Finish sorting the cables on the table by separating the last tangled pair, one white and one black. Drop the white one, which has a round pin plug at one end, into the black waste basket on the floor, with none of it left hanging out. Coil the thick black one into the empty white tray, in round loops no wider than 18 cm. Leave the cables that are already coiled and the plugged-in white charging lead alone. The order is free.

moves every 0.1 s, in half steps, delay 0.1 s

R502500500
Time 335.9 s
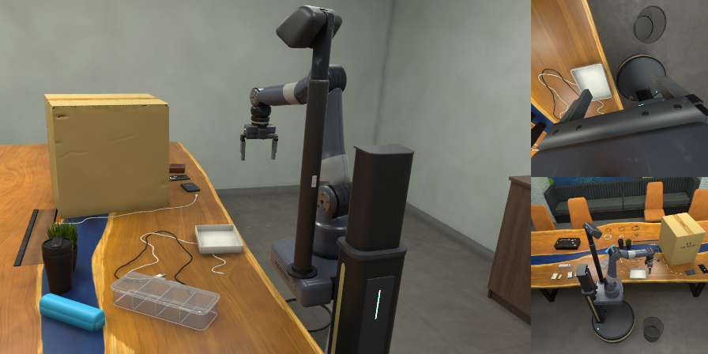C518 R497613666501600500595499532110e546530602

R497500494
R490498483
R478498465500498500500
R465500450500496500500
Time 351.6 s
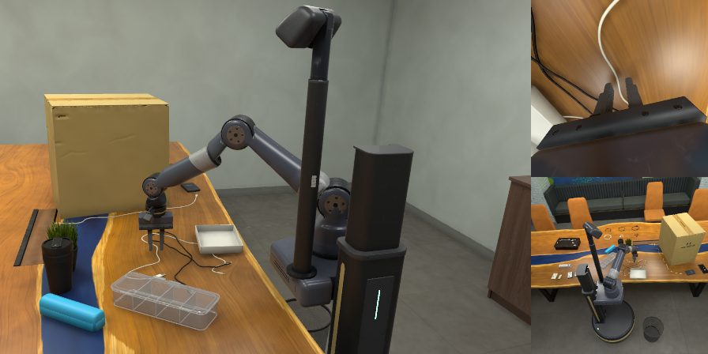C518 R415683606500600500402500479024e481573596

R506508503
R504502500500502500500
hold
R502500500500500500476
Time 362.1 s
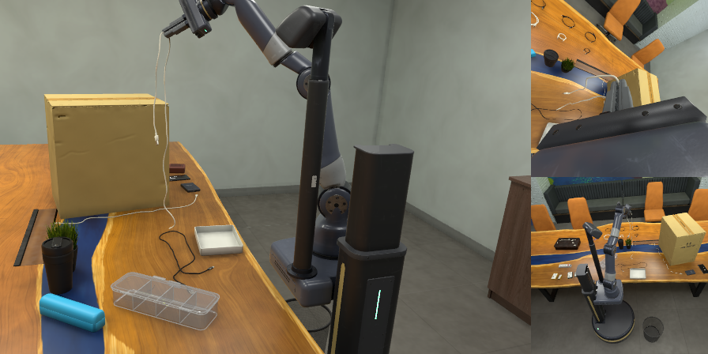C518 R424504601416553511457422546003e536530587

R538500542492518499500
R545500549490522501500
R550500556488526501500
R557500565486528498500
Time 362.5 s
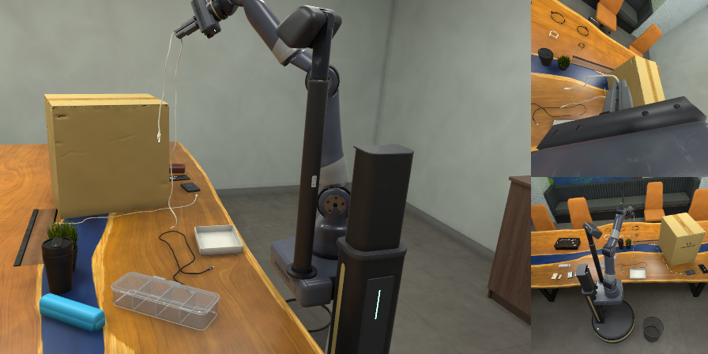C518 R431504610418553519465425556003e541529587

R564502573484532498500
R572502582484536500500
R579504587482538500500
R586506594478542498500
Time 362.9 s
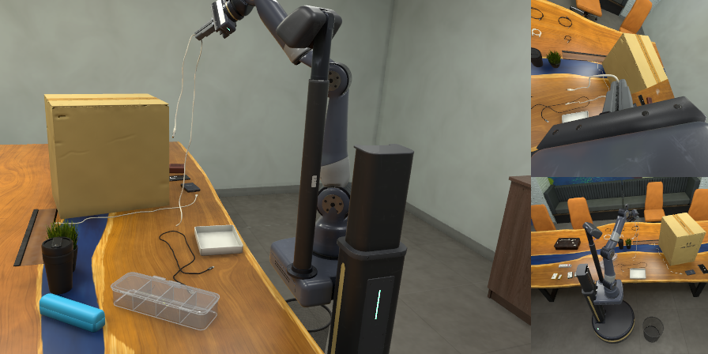C518 R447505629425557534483434574003e551527587

R592508596478546498500
R592516595478548498500
R596524595476548499500
R597532591476546499500
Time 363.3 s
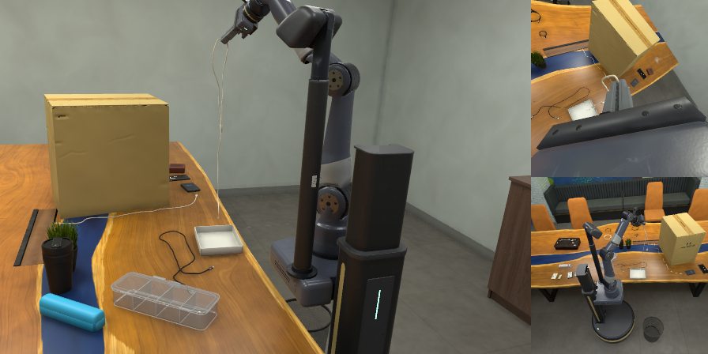C518 R467508649439565546510449585003e555527587

R597540587476546497500
R596548581476546497500
R594554577474546497500
R593560568474544497500
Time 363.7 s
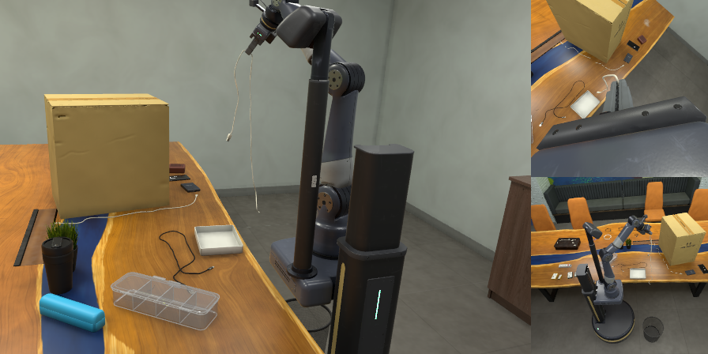C518 R488518667457574551539464585003e557527587

R594570564474544497500
R592576560474544497500
R590582556474544497500
R589588550474542497500
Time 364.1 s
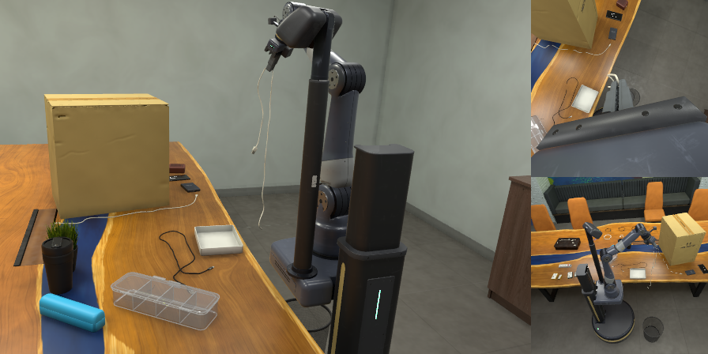C518 R508535680474585546565480573003e557527588

R588594544474542497500
R586600542474540497500
R588604542474540497500
R586604540474540499500
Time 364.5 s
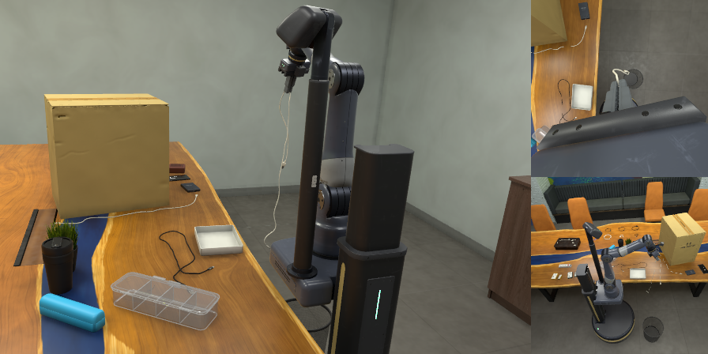C518 R524553688486592537582490556003e557527590

R585606535476540499500
R579608533478538498500
R569606530482534498500
R563608529484530498500
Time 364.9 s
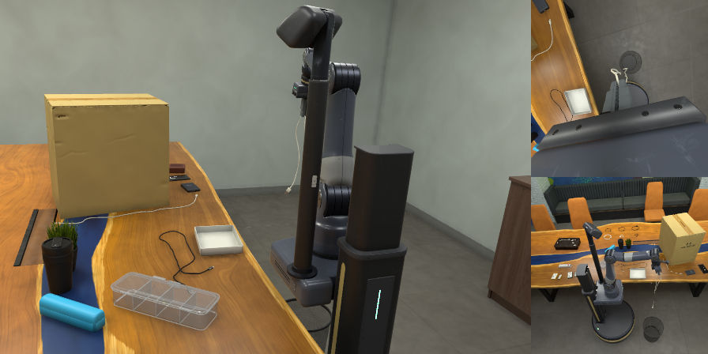C518 R543580696496598521596498529003e557529600

R559612527486528498500
R552614522490526499500
R546618519494522501500
R540618516498518502500
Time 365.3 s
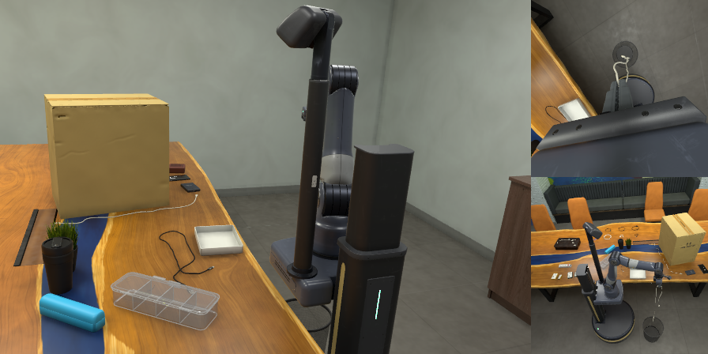C518 R555605701499599513599500510003e558531610

R534620516500516500500
R527624513502514498500
R521624508506510499500
R515626506508508501500
